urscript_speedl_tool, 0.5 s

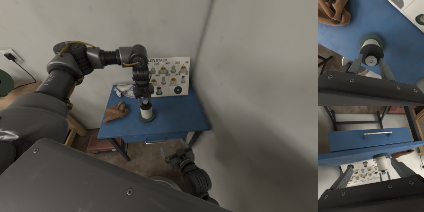R 73 585 210, -34 47 82, -92 0 -38, 110. L -86 502 452, 0 100 -1, 91 0 42, 48. Base. Head 18 50. Camera 1455, 0 77 64, 100 0 0

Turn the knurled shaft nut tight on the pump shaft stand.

speedl(in_tool([0.000, 0.000, 0.000, 0.00, 0.00, 0.00]), a=5) # right
rq_move(0) # right
speedl(in_tool([0.001, -0.001, -0.001, 0.00, 0.00, 0.00]), a=5) # left
rq_move(172) # left
set_base([0.000, 0.000, 0.000])
set_head([0.00, 0.00])
